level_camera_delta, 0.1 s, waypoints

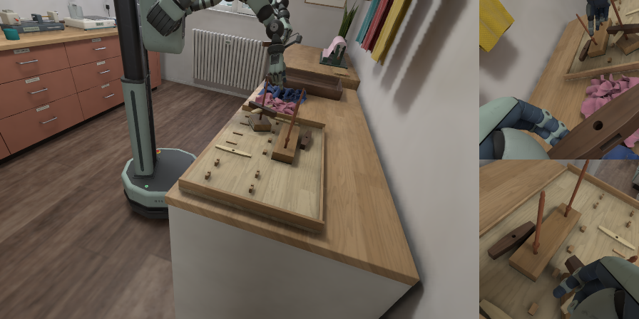R 212 277 969, 46 87 17, -29 33 -90, 27, tips 13 12 105, 13 67 105, 6 36 63, -8 34 56. L 234 182 1363, -16 98 -11, -53 0 85, 18, tips 12 -23 105, 19 -54 106, 6 -54 105, -9 -36 47. Base. Camera 1255, 7 57 82, 99 -12 0

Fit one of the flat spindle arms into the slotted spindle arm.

R542577525504500507499t500500500i500500500m500500500r500500499 L500500499499500500485t504471488i498517494m499513494r500500500 B500501501
